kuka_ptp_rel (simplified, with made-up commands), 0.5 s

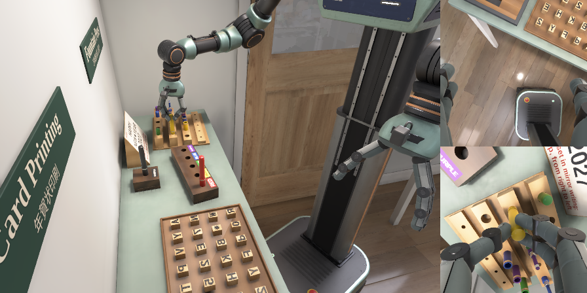R joints -1 37 90 33 -85 47, 424 -458 123, 6 -6 -100, 68 -73 8, 3, tips 0 -10 144, 12 10 145, -12 10 146. L joints -11 15 136 13 -103 101, 402 266 268, 37 0 -93, 0 -100 0, 126, tips 0 75 145, 12 -74 147, -12 -74 147. Torso joints 914. Base. Camera 850 393 625, -50 -66 -56, -80 60 0

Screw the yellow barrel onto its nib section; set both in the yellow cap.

R: PTP_REL {A1 5.58, A2 -3.60, A3 -4.81, A4 -4.64, A5 -6.38, A6 60.66}
R: GRIP(0.0)
